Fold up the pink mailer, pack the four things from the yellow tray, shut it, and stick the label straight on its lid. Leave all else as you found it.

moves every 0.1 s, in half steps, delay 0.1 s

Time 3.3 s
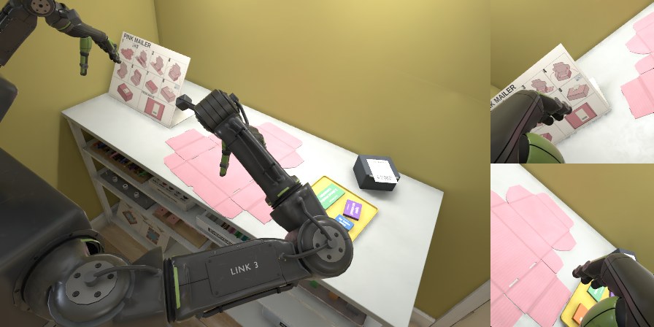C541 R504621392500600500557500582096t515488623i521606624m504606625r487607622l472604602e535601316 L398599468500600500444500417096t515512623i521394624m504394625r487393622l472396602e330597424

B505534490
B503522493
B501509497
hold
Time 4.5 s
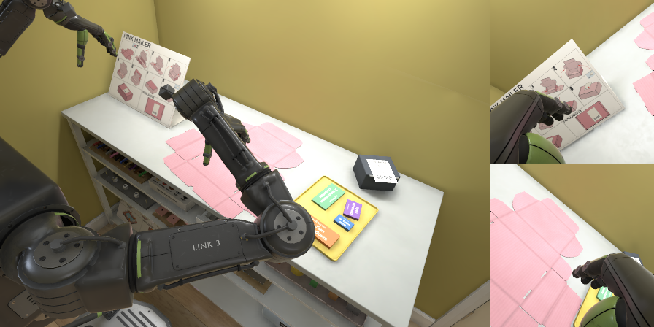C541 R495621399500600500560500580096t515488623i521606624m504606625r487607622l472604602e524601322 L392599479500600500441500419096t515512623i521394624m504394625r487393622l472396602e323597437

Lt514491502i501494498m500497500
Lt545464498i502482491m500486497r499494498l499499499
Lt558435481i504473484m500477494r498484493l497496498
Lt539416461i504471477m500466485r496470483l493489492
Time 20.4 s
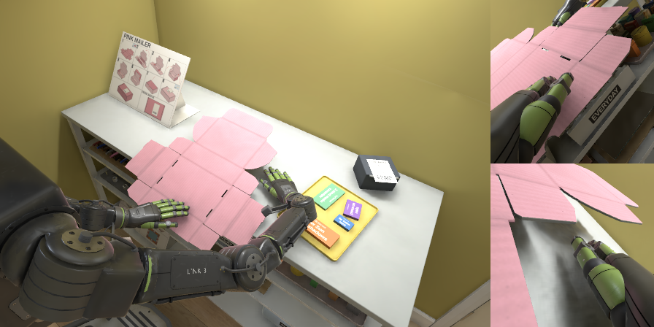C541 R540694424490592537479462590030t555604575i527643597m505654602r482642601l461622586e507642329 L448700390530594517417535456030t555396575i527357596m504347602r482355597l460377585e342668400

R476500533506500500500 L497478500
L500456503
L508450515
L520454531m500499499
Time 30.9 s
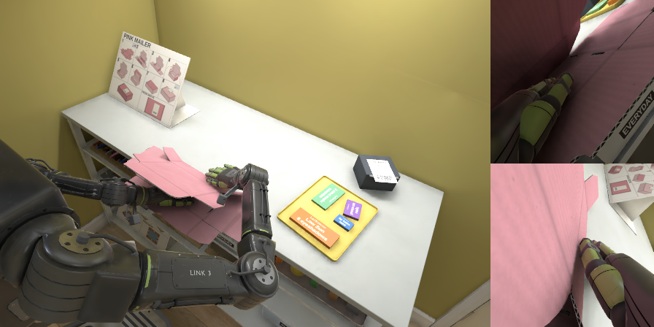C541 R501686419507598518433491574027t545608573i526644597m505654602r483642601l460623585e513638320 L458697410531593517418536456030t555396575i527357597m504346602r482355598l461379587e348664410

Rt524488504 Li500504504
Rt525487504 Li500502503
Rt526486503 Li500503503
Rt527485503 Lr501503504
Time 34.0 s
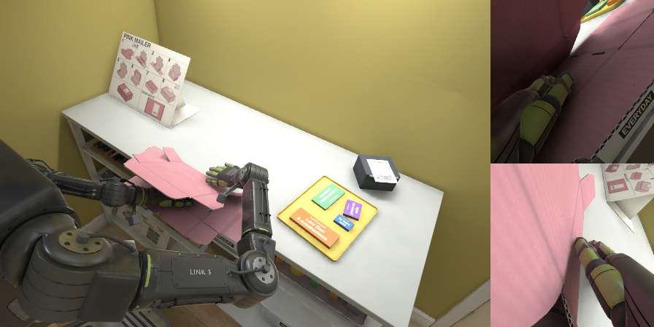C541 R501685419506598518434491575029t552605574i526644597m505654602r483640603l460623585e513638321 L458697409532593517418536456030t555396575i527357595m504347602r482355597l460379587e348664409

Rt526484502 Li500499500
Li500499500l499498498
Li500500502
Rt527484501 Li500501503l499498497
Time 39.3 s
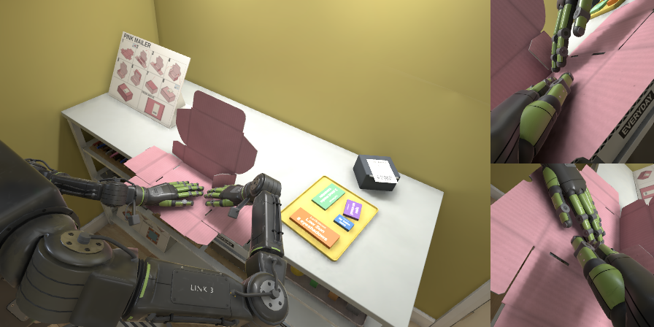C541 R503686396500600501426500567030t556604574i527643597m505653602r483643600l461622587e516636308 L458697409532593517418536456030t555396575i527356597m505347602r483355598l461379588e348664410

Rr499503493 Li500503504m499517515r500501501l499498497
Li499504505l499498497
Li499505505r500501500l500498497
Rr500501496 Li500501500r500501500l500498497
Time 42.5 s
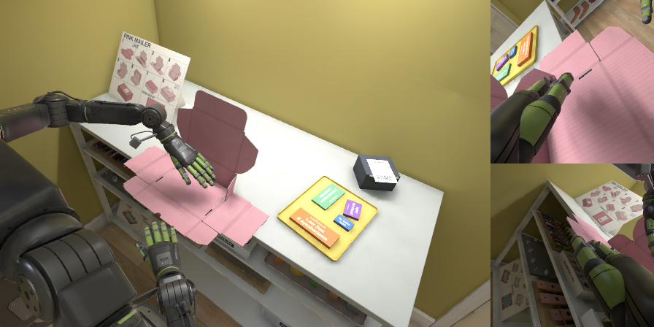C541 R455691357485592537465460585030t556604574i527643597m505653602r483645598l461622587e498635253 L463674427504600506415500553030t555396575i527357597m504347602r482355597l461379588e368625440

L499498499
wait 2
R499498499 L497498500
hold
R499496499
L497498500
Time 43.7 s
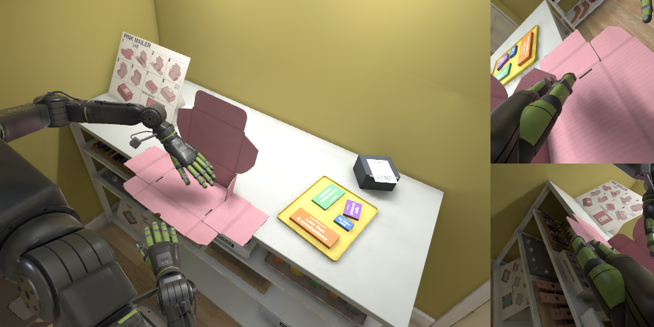C541 R455691357485592536465461585030t556604574i527643597m505653602r483645598l461622587e498634253 L463674427504600506415500553032t562401577i526360600m504348604r482356598l460378587e368625440

Lt479584544i496531520m500534516r504522517l508511511
Lt441584529m500527511r504523514l509514513
Lt451550511m500518505r502515508l507510508
Lt468527498m500511502r501515506l503505504
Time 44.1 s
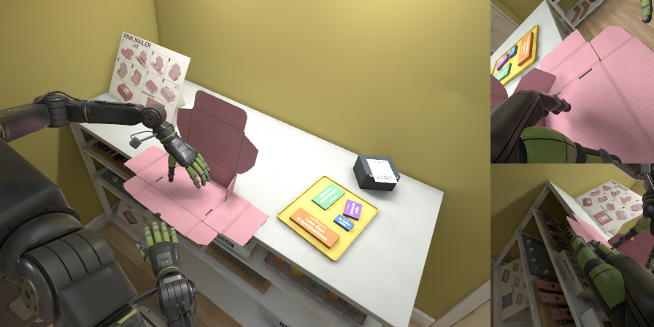C541 R455691357485592536465461585030t556604574i527643597m505653602r483645598l461622587e498634253 L463674427504600506415500553092t536496626i521392623m504385624r487382617l469390598e368625440

Lt489511497l502504503
Lt494506498
hold
hold
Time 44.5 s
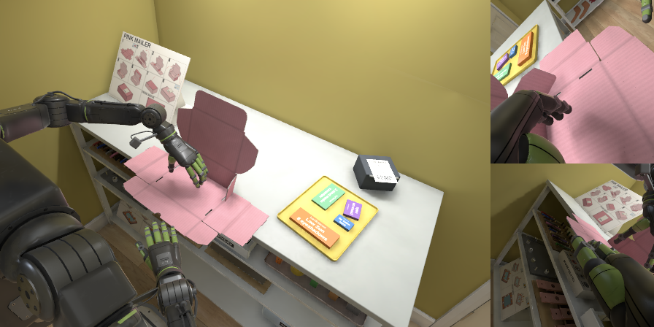C541 R455691357485592536465461585030t556604574i527643597m505653602r483645598l461622587e498635253 L463674427504600506415500553096t516512623i521394624m504394625r487393622l471395602e368625440

hold
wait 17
R489512499504500502500 L500506503t500496502i500505502m500505501r500505500l500504502
R480524502508500503500 L501512507t500491502i500510502m500506501
R477528504508500503500 L502516509i500508501m500506500r500505500
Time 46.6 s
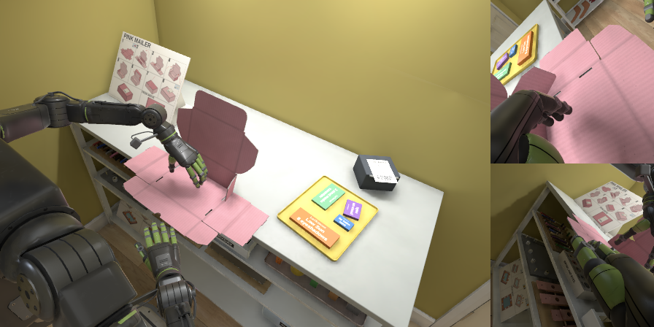C541 R454693357484591538465459584030t556604574i527643597m505653602r483645598l461622587e498635253 L464675427504600506415500553096t515510624i521397625m504396625r487397622l472398603e368625440

R478526506510500502500 L502516509t499494501i500509500m500510500r500509500l500505503
R479528503511500503500 L502518509501500501500t499496500i500503500m500505500r500505500
R479530503510500505500 L501516507t500491500i500508500m500509500r500509500l501505503
R481536506510500505500 L501514504t500491500i500503500m500505500r500505500l501509503
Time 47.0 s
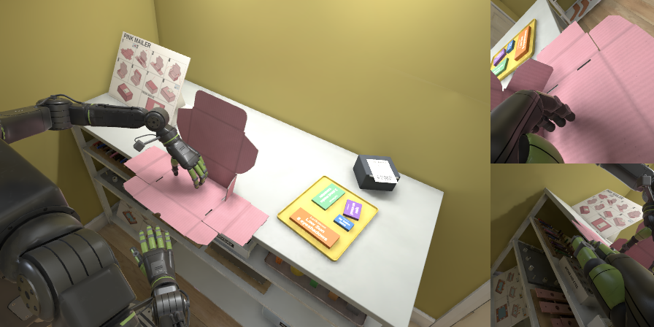C541 R449699358481588545466452581030t556604574i527643597m505653602r483645598l461622587e494641253 L464679429503600506415499553080t515501625i521407626m504405625r488404622l472403606e369627440

R485540508511500503500 L500514503t500491500i500508500m500509500r500509500
R488544511510500505500 L499512501t500500499i500500499m500501500l500505501
R491546514510500505500 L497512500t500492500i500505500m500503500r500506500l499502499
R497542524510500505500 L497518500t501480498i499512499m500506499r500505500l499501499
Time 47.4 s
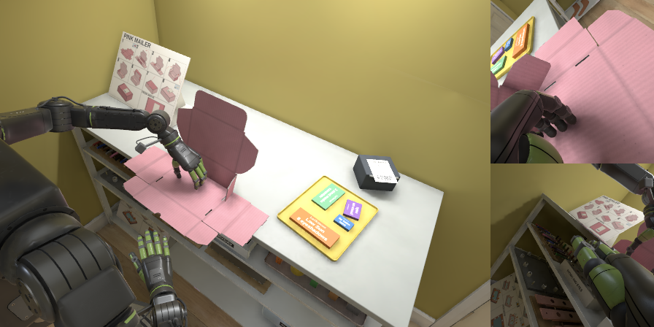C541 R446708361478583551468445577030t556604574i527643597m505653602r483645598l461622587e493646257 L465681430504600506415500553066t515493624i521412625m504412625r488414622l474415610e370628439

R508534536508498503500 L496522501t502468495i499519499m500511499r500504500l499502499
R522518548 L496524501t503467494i499520498m500510498
R533502554503500500500 L496526501t503475494i500518498m500509499
R531486550 Lt499520503i501499501m500497501
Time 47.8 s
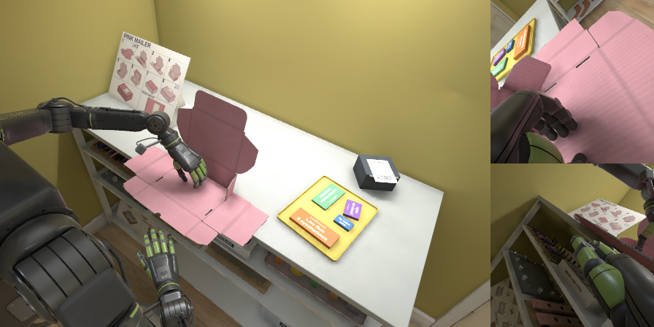C541 R449714369476580555468440573030t556604574i527643597m505653602r483645598l461622587e495651266 L466681429505600505415502553025t517463620i520422624m504424624r488419622l472417609e370629439

R526476541497500500500 Li501496501
R513470521 Li501495502
R503480506 Lt499517502i501495501
Lt499517502
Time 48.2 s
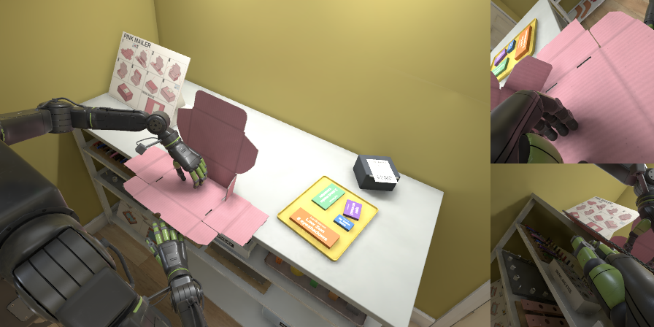C541 R454709375476580555469440574030t556604574i527643597m505653602r483645598l461622587e499650272 L466681429505600505415502553041t516477623i521421625m504420625r488419622l472417609e370629439

Lt499516502
L500500503500500500500t499517501
Lt499517501i500496501
Lt500513500
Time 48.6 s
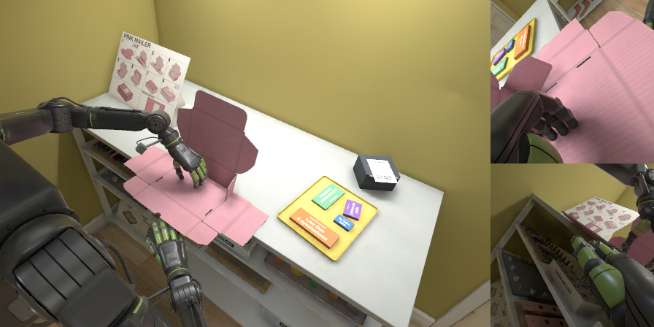C541 R454709375476580555469440574030t556604574i527643597m505653602r483645598l461622587e499650271 L466681430505600506415501553056t515490624i522418626m504420625r488419622l472417609e370629439

Lt500499500i500502500
Lt500497500
R497492497 L493506498t500496500
R495474494496500498500 L490518498500500500500t500495500i500502499
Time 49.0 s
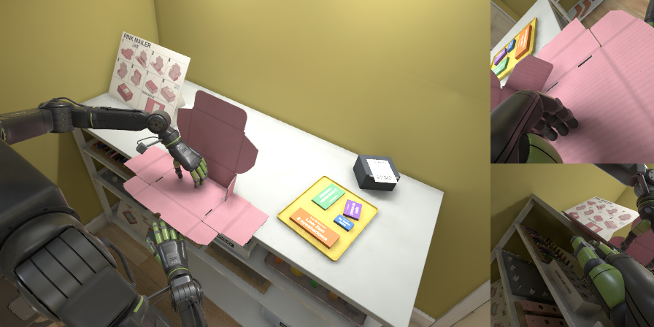C541 R454709375476580555469440574030t556604574i527643597m505653602r483645598l461622587e499650271 L466681430505600506415501553059t515493624i521418626m504420625r488419622l472417609e370629439

R496454493492500497500 L487528498500502503500t501494500
R500438494490500495500m500500501 L487530498t501493500
R508430503489500494500m500501500r500501498 L489530499t502493500i500502500
R515428514486502494500r500501498 L489530499499500501500t503492500
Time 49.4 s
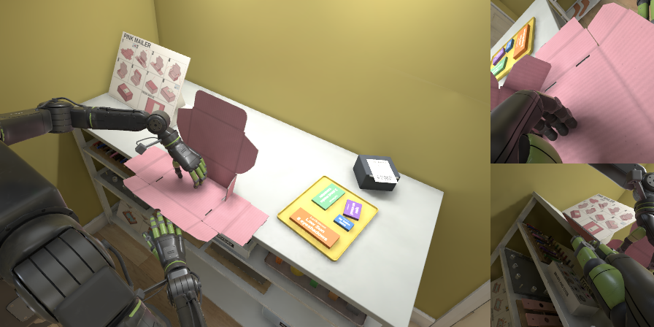C541 R454700374479584549467446578030t556604574i527643597m505654602r482642601l461622587e500647268 L465681430505600507415500553057t513491624i521418625m504420625r488419622l472417609e370629439

R523430525485502492500r500503497l499502497 Li500504500
R529442538485504492500r500503497 Lt503491501i500504501
R534456550488508492500r500503496l498506492 Lt504491501i501505501
R538478557489510494500l497507491 Lt505490501
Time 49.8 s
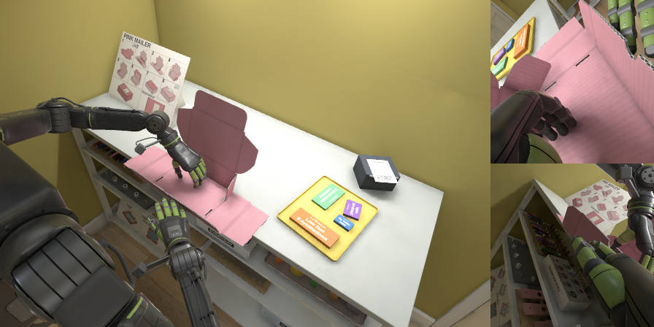C541 R459688378484591539467458585030t556604574i527643597m505654602r483644598l463617592e504644270 L465681430505600507415500553057t513490624i520417625m504420625r488419622l472417609e370629439

R541498557489510494500r500501499l495507490 Lt505490500i501506500
R540520553489506497500r500500501l495505491
R532528541490504498500l495504493 Lt506489500i501507500
R519522524r499499501l494502494 Li501508500
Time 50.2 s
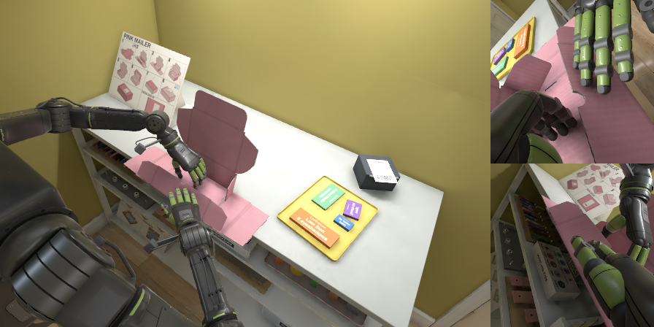C541 R466688388489594532470466589030t556604574i527643597m505654602r483646596l462623586e506648280 L465681430505600507415500553056t513489625i521417625m504420625r488419622l472417609e370629439

Rl495501495
Rr496500500l494499498 Lt507488499i501509500
Rr496498502l495500496
Rr495498502l496500498 Lt507487499i501510500
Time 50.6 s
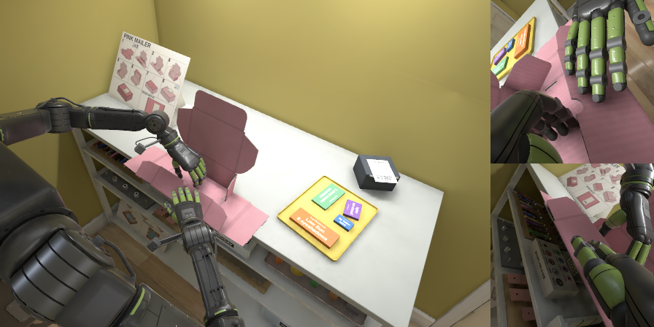C541 R467689390490594533470466589030t556604574i527643597m505654602r485647595l460625581e506648282 L465681430505600507415501553056t514489625i521417626m504420625r488419622l472417609e370629439

hold
Rr494496504l498499501 Li501511499
Rl499499502 Lt505489499
Rr493495505l499499503
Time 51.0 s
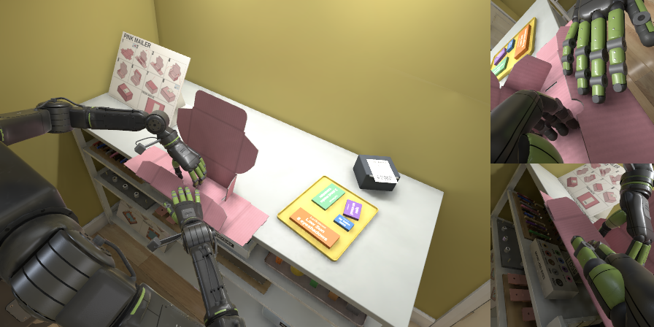C541 R467689390490594533470465589030t556604574i527643597m505654602r485647595l458625579e506648283 L465681430505600507415501553050t516485624i521421625m504420625r488419622l472417609e370629439

R507510505l500499503 Lt503492500
Rr493495505l500498503 Lt502494500
Rl501497504 Lt502495500i500506500
Rr493495505 Lt502496500i500504500
Rr492495505l501497504 Lt501497501
Rr492495505 Li500503500
Rr492495505 Lt500498501i500502500
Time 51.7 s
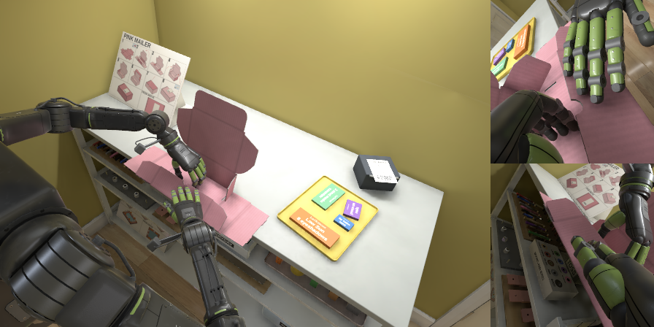C541 R467689390490594534469465588030t556604574i527643597m505654602r484645597l459624583e506648283 L465681430505600507415501553047t517483624i521423625m504420625r488419622l472417609e370629439

R506508495491502502500r492495505l500499502 Lt500499500
R506490471489498502500 Lt500500501i500501500
R507474445486496499500l501499502 Lt500501500
R512474433487494498500 Li500499500
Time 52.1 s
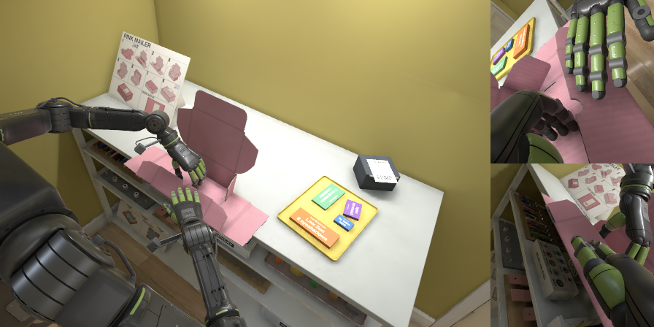C541 R467687387490594532468467589030t556604574i527643597m505654602r479644599l459623585e507646281 L465681430504600507415500553047t517483624i521423625m504420625r488419622l472417609e370629439

R517484426489494499500r497498502l501500500 Lt499502500
R524496425492492500500r497500500 L493530501t499502501i500498501
R531504427490492498500 Lt498503501i500497501
R535512428490492498500r505503497 Li500496501
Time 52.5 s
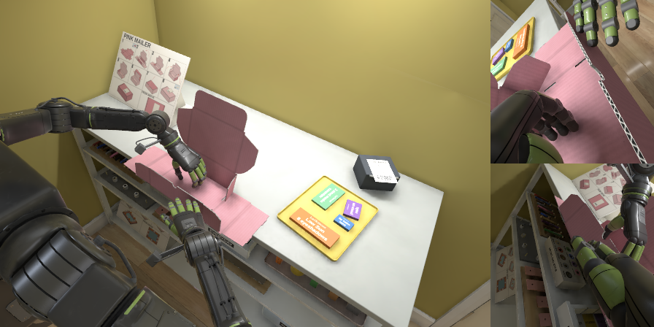C541 R470683372490596526463473589030t556604574i527643597m505654602r475641601l461623586e512631270 L465681429504600506415500553047t517484624i521424625m504420625r488419622l472417609e370629439

R540514431490492498500r507503497 L493524501t498504501i500495501
R546510434487492498500r506503497 L491504502499500501500i500494501
R549504437486494499500 L490486501499496501500t498510500i501488500m500495500r500496500l501497500
R549498437486494502500 L489472494498490504500t499509500i501488500
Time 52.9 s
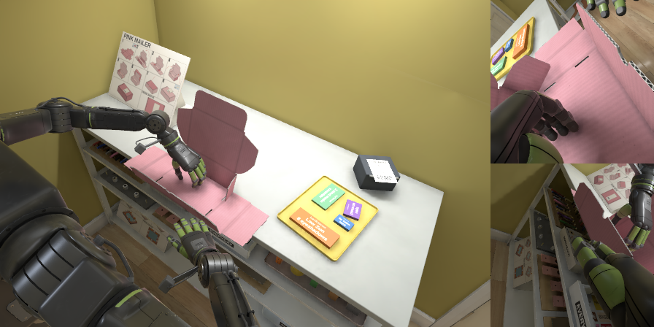C541 R479685356491598518457480588030t556604574i527643597m505654602r481644598l460623585e514612262 L465681429503600506415500553049t515485625i520422626m504420625r488419622l472417609e369629439

R541496441489494502500 L486462488500484506500t500507499m500494500r500494500l500494500
R522494464 L482464486500480508500t501505500i500496500m500494500r500494500l500496500
L482468486500478508500t501508500i500494500m500491500r500490500l500494498
L484468488498478510500l500493497
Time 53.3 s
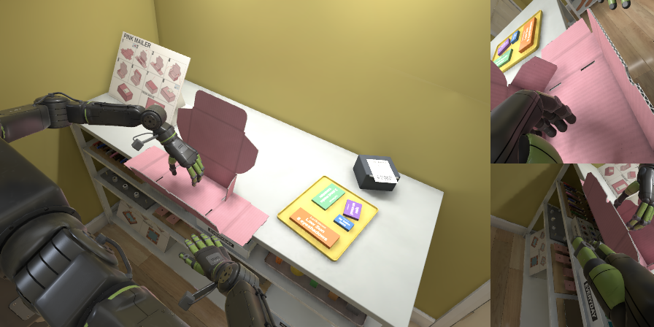C541 R487685345489599510454486587030t556604574i527643597m505654602r482645598l460623585e513601257 L462675428498600505410496543069t515495624i521410626m504412625r488412622l472410609e367625440

L484470488497478508500t500507500i500494500m500492500r500493500l500493497
L482470486498478510500t500506500i500494500m500493500r500494500
L482470486500476508500t500508499i500493499m500492500r500492500l500494497e498476507
L484470485500476508500t500506499m500493500r500493500l499490495
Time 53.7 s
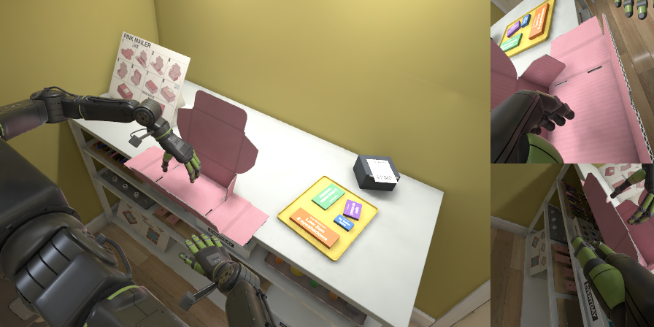C541 R487685345489599510454486587030t556604574i527643597m505654602r482645598l460623585e513601257 L459668425491600503404490528088t515504625i521402626m504402625r487402622l473406607e366622442

L484474485498476507500t500505499i500495499m500494500r500494500l499491496
L488482484497474506500t500503499i500496499l498492496
L492488483499470501500
L497494479500466500500
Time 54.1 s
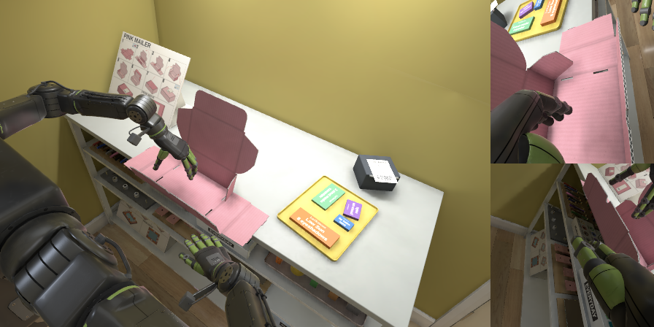C541 R487685345489599510454486587030t556604574i527643597m505654602r482645598l460623585e513601257 L456663422486599500402486510096t515511623i521394624m504394625r487393622l472397603e365618443

L498498477501464499500
L500500476500464497500
L500500476500464497500
L499500474500462497500
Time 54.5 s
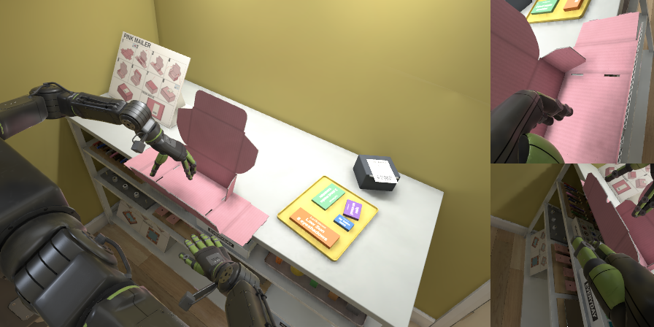C541 R487685345489599510454486587030t556604574i527643597m505654602r482645598l460623585e513601257 L456663417487599497402487484096t515512623i521398625m504394625r487393622l472396602e367619442

L498500477500462497500
L500500476500462497500e524508494
L500500479500468497500e524506494
L498500489500482497500
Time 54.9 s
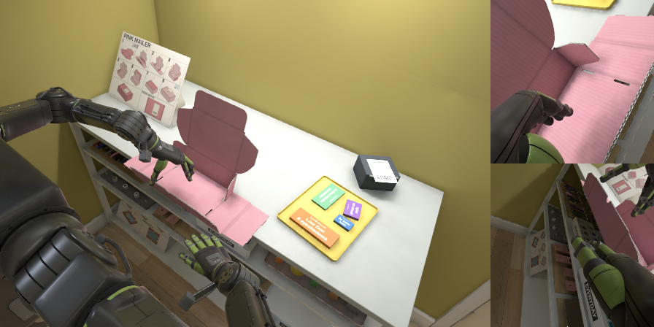C541 R487685345489599510454486587030t556604574i527643597m505654602r482645598l460623585e513601257 L456663412491599494410489458096t515512623i521398625m504394625r487393622l472396602e371622441

L496500496
hold
hold
hold
hold
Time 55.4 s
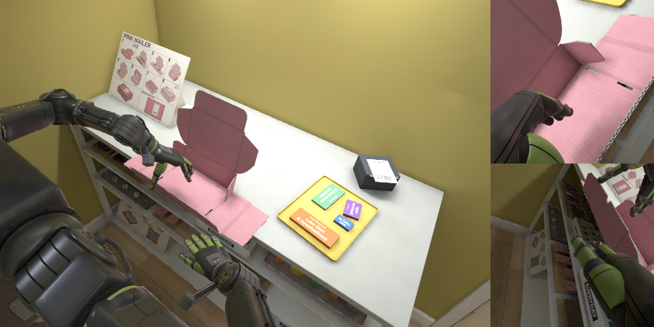C541 R487685345489599510454486587030t556604574i527643597m505654602r482645598l460623585e513601257 L456663410492599493414490451096t515512623i521398625m504394625r487393622l472396602e373622441

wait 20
L500526500500498500500
L501554501
L501566501
L501560501503500500500
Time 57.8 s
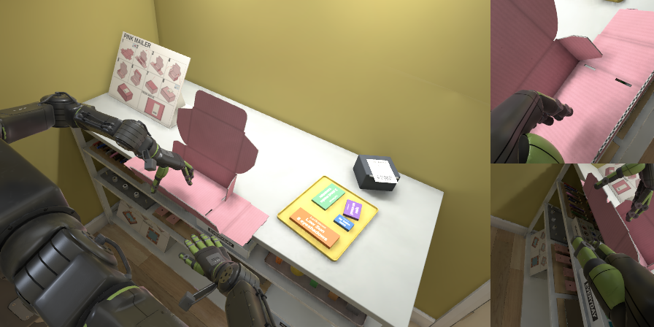C541 R487685345489599510454486587030t556604574i527643597m505654602r482645598l460623585e513601257 L457669410492599493414490450096t515512623i521398625m504394625r487393622l472396602e372625440

L499554501501502501500
L497546503498508504500e499510496
L494526508497518503500
L487522512498526504500
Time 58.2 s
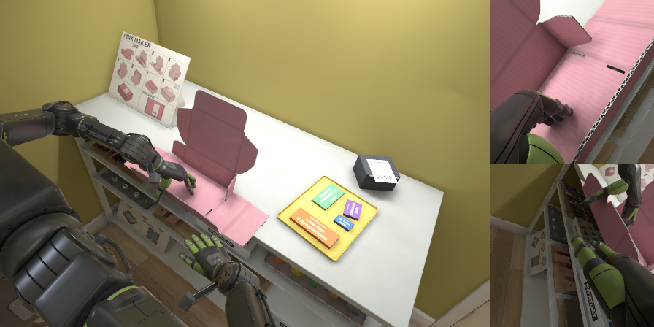C541 R487685345489599510454486587030t556604574i527643597m505654602r482645598l460623585e513601257 L458679411492599494413490452096t515514622i521398625m503396625r487393622l472396602e372630438

L486520515497532506500t500498501
R501500504 L486520518495534507500m501497502
L486518518495534507500
L486518515495530507500m501496502
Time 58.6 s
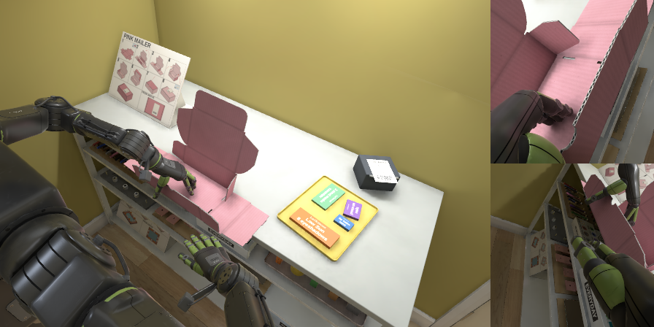C541 R487685344489599510454486587030t556604574i527643597m505654602r482645598l460623585e513601257 L456680414492600497404491472096t516512623i521398625m504396624r487393622l472396602e367627440

L488518511494520508500t499499500m501495501
L491520505495508510500m501495501
Lt499500500m501495501
hold
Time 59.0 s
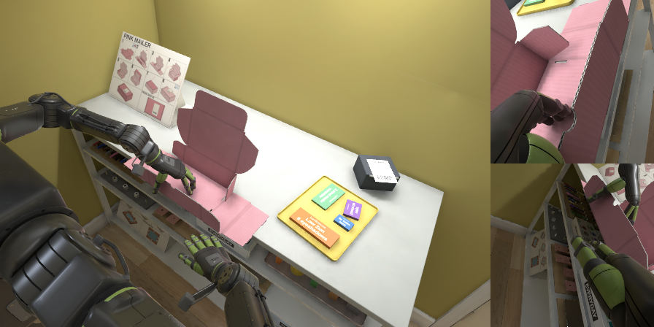C541 R487685345489599510454486587030t556604574i527643597m505654602r482645598l460623585e513601257 L455680416492600498401492486096t515511623i521398625m504395625r487393622l472396602e364625441

Lm501494501
Lt499500500
hold
R503500506 L494520500m501494501
hold
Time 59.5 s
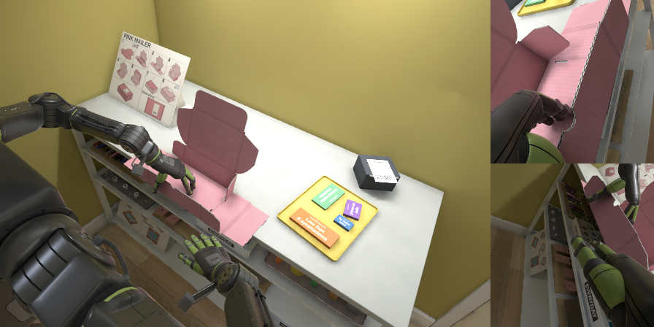C541 R487685345489599510454486587030t556604574i527643597m505654602r482645598l460623585e513601257 L455680416492600499401492486096t515512623i521398625m504395625r487393622l472396602e364625441

Lm500493500
hold
Lt501500500
R515500516497498500500
R536502543494494500500 Lm501492500
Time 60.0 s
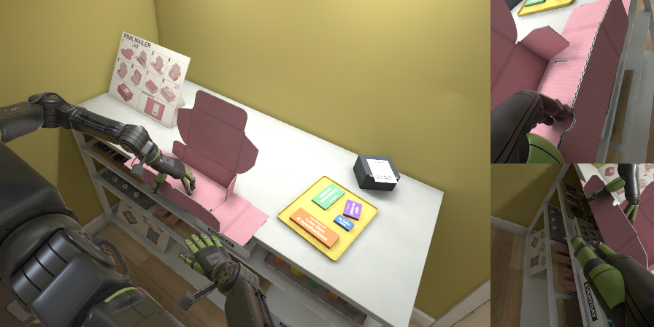C541 R487685345489599510453486587030t556604574i527643597m505654602r482645598l460623585e513601258 L455680416492600499401492486096t515512623i521397625m504395626r487393622l472396602e363625441

R552502561492490500500
R553498562490490501500
R548492559489488502500
R541490560486484502500 Lm501492499
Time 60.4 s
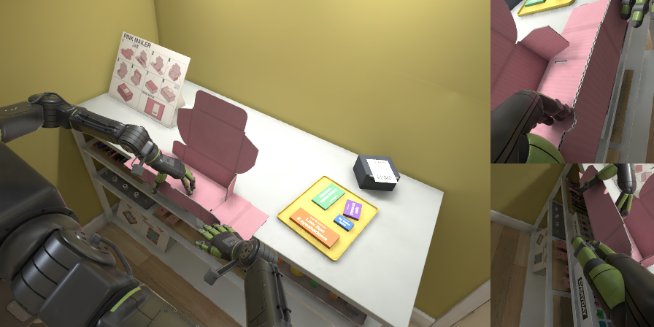C541 R497685356488599503448491585030t556604574i527643597m505654602r482645598l460623585e516614264 L455680416492600499401492486096t516512623i521397625m504395626r487393622l472396602e363625441

R532488565484482501500 Lt499499500
R522488569483482499500 Lm501491499
R508486571483480496500 Lt499500500
R495488572485480495500m498497503 Lt500501500
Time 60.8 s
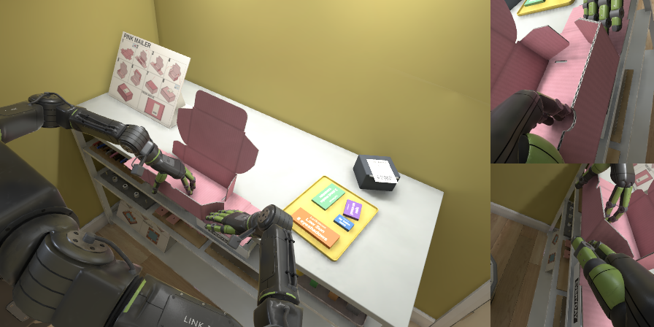C541 R503682369488599490437500577030t556604574i527643597m506653603r482645598l460623585e519626282 L455680416492600499401492486096t515511623i521397625m504394625r487393622l472396602e363625441

R484492569485480495500
R471498561486482496500m499499500
R472500544490486495500m500503496
R485502522i501502497 Lt500499500
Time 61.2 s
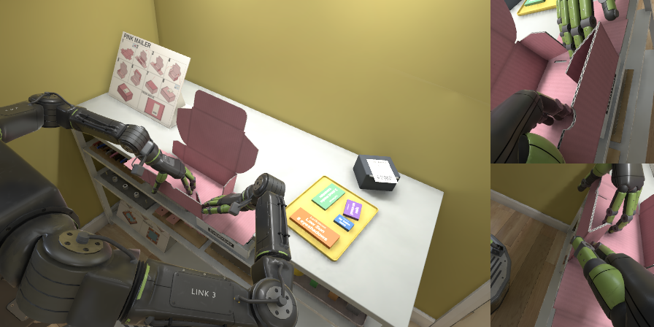C541 R500680382492597479427509567028t556604574i526642598m504650605r482645598l464623585e519632303 L455680416492600499401492486096t515513623i521397625m504393625r487393622l472396602e363625441

hold
Lm500492500
Ri501501500l496499500
Ri502501499l495499500
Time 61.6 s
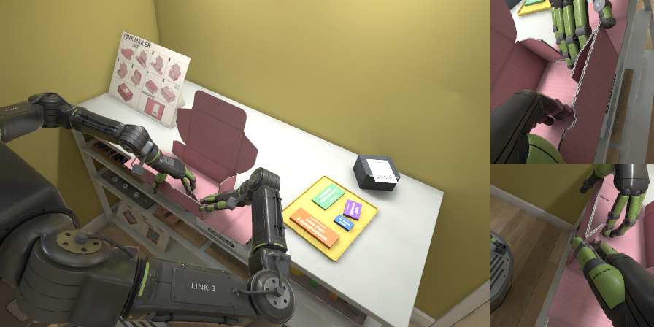C541 R499680384494597478425510566030t556604574i526643596m504653602r482645598l464624585e519632307 L455680416492600499401492486096t515512623i521397625m504393625r487393622l472396602e363625441

Rt499500500
Rt498501500l494498501 Lm501493500
hold
Rl493498502 Lm501494500
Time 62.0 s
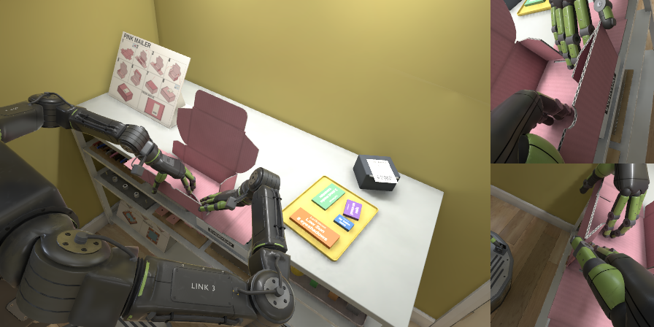C541 R499680384494597478425510565030t557604574i526642599m504653602r482645598l462623585e519632307 L455680416492600499401492486096t515512623i521397625m504392625r487393622l472396602e363625441

hold
Rt499500500 Lt499500499
Ri502503496l495500500 Lm501497501
Rt499500500i502503495 Lt500499499
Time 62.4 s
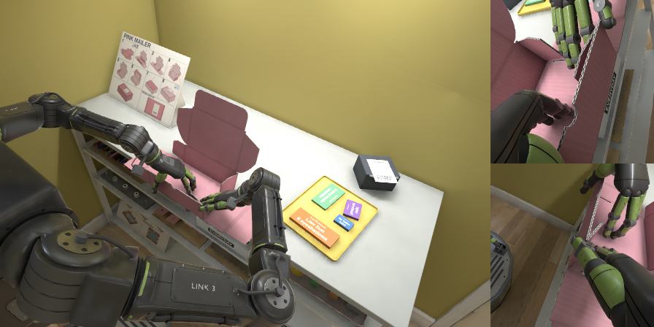C541 R499680384494597478425510565029t556604574i526642599m504653602r482645598l460622586e519632307 L455680416492600499401492486096t515512622i521397625m504391625r487393622l472396602e363625441

Ri502503495l495500499 Lt500498500m501498501
Rt498501500i502503495l496497502 Lt500497501
R517502480504508502500i502503495 Lt500497501m502499501
R543498446513514502500i502503494l495500499e510478413
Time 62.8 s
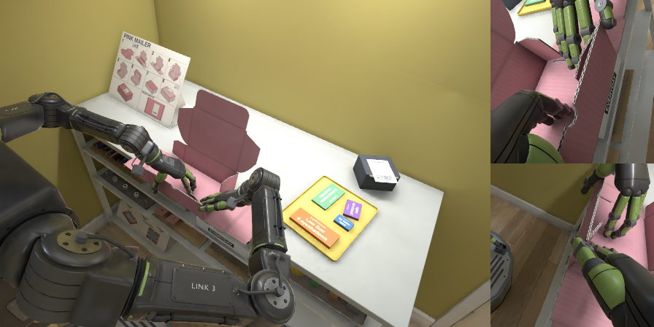C541 R499680384494598479425510566030t556604574i527643598m504653602r482645598l460622586e519632307 L455680416492600499401492486096t515510622i521397625m504391625r487393622l472396602e363625441

R558496424521518503500t500501500i502504493 Lm501500501
R552496423526516508500t501500500i501504492l501502498
R536498438529514511500i499503496l504501500 Lm501500502
R524500452530516513500t501500500i499501499l504500500
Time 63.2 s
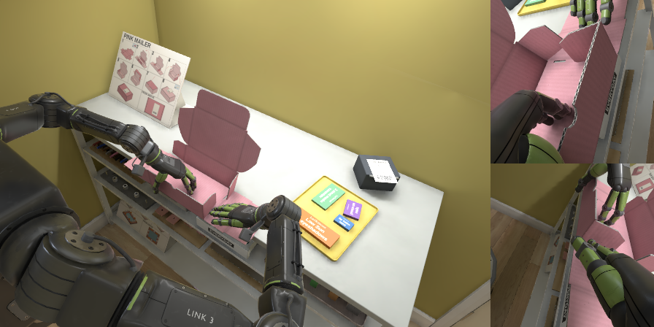C541 R509680370488599496433495574031t556604574i528645595m504653602r482645598l457623585e519627287 L455680416492600499401492486096t515508623i521396625m504392625r487393622l472396602e363625441

R513500461530516513500t499500500i499500500 Lm502500502
R512502462530516513500t501500500l501500500
R512502462530514513500t499500500 Lm502501501
R512504462530514513500t502499500i500498502
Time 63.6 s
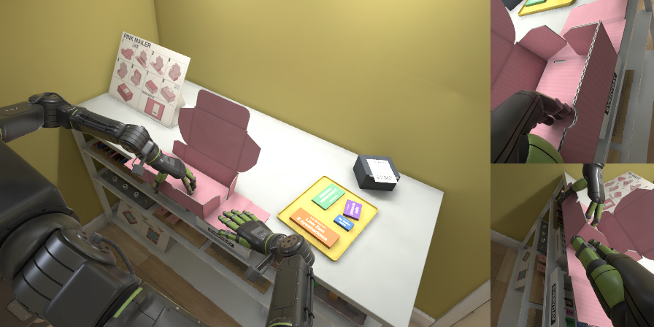C541 R512680362480596521443472577031t556604574i527645595m504653602r482645598l460623585e516621269 L455680416493600499401492486096t515508623i521396625m504392625r487393622l472396602e363625441

R512508468529516511500t499500500
R511516477528518513500 Lt501500500m502502502
R511522482529518514500t499501500e477528478
R511524488529518514500e466554477
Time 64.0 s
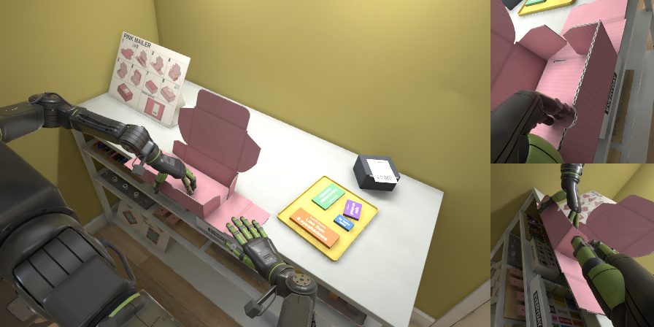C541 R514682356475587544456450575030t555604574i527643597m504653602r482645598l460623585e512617261 L455680416492600499401492485096t516508623i521396625m504392625r487393622l472396602e364625441

R509526486529518514500e455570476 Lm502503502
R509526486528520513500e447578480 Lt499500500
R509526486528520513500e440582487
R509526486528520513500e438584497
